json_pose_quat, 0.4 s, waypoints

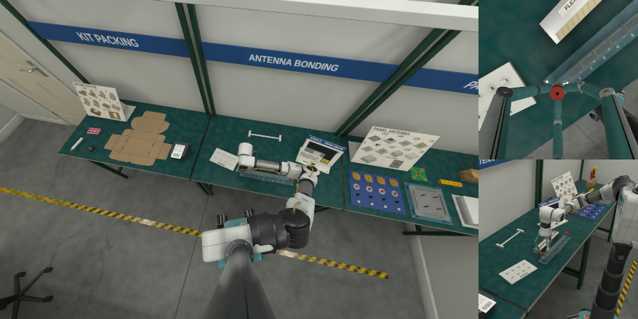R 445 -112 74, 0 0 -100, -100 3 0, 23, tips 0 -19 199, 15 8 199, -16 8 199. Base. Camera 38 -17 1158, 41 -6 -91, -16 -99 0
{"arm": {"position": [0.445, -0.112, 0.074], "rotation": [0.002, -0.695, 0.719, -0.001], "gripper": 0.023, "thumb": [0.000, -0.019, 0.199], "index": [0.015, 0.008, 0.199], "middle": [-0.016, 0.008, 0.199]}, "base": [0.000, 0.000, 0.000]}

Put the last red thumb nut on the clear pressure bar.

{"arm": {"position": [0.445, -0.111, 0.065], "rotation": [-0.001, -0.695, 0.719, 0.003], "gripper": 0.008, "thumb": [0.000, -0.013, 0.198], "index": [0.010, 0.004, 0.197], "middle": [-0.010, 0.004, 0.197]}}
